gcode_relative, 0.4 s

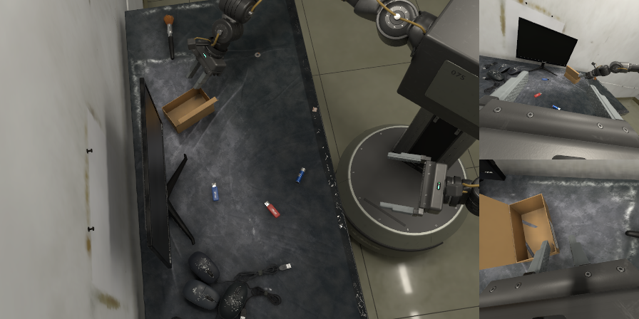R 385 -721 69, 59 -24 -77, -38 -93 -1, 36. L 438 -58 326, 38 -91 -15, -91 -40 13, 110. Camera 959 -65 1445, -30 -25 -92, -60 80 -3

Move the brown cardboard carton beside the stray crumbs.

T1 G91 G1 X12.3 Y-4.3 Z-20.4 A-0.3 B-0.2 C0.2 S0.0
T2 G91 G1 X0.0 Y-0.1 Z0.0
